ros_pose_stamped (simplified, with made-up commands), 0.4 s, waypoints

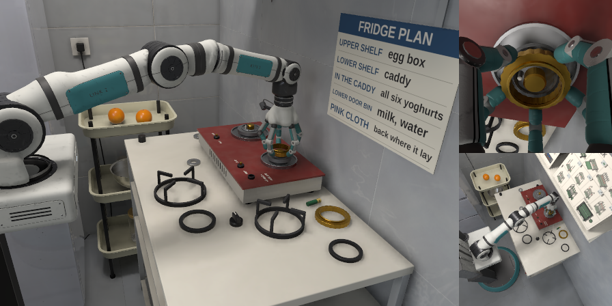R 782 193 118, 0 0 -100, 77 -63 0, 73, tips 0 -44 146, 42 -14 146, 26 37 146, -26 36 146, -42 -14 146. Base. Camera 239 -820 626, 31 85 -42, 94 -33 2
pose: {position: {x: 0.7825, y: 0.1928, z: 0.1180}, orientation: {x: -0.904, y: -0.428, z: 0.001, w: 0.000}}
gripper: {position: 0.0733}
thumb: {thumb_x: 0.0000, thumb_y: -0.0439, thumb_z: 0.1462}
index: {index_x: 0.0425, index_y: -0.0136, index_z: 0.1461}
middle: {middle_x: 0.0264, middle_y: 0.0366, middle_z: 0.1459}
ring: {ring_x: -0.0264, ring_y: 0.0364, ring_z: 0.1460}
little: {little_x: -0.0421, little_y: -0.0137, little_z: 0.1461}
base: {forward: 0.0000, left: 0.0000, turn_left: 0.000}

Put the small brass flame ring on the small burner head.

pose: {position: {x: 0.7822, y: 0.1907, z: 0.1184}, orientation: {x: -0.904, y: -0.428, z: 0.000, w: 0.000}}
gripper: {position: 0.0585}
thumb: {thumb_x: 0.0000, thumb_y: -0.0274, thumb_z: 0.1412}
index: {index_x: 0.0203, index_y: -0.0048, index_z: 0.1381}
middle: {middle_x: 0.0142, middle_y: 0.0158, middle_z: 0.1389}
ring: {ring_x: -0.0129, ring_y: 0.0170, ring_z: 0.1384}
little: {little_x: -0.0192, little_y: -0.0074, little_z: 0.1381}
base: {forward: 0.0000, left: 0.0001, turn_left: 0.000}
